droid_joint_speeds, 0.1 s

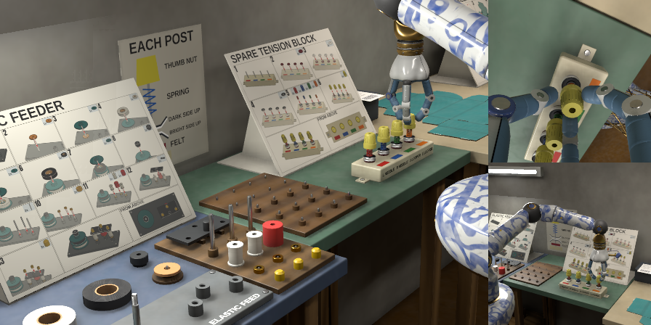R joints 16 64 -66 79 59 74 118, 409 -428 93, -1 0 -100, -92 39 1, 29, tips 0 -23 146, 21 12 146, -19 11 146. Torso joints 521. Base. Camera -34 1266 582, 44 -84 -32, -89 -45 -4

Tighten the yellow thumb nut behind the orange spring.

[0.15, -0.25, 0.39, 0.01, -0.30, -0.17, -2.04, 0.77, 0.000, 0.000, 0.000, -0.011, 0.006, 0.001, 0.000, 0.000, 0.000, 0.003, 0.000, 0.000, 0.00]
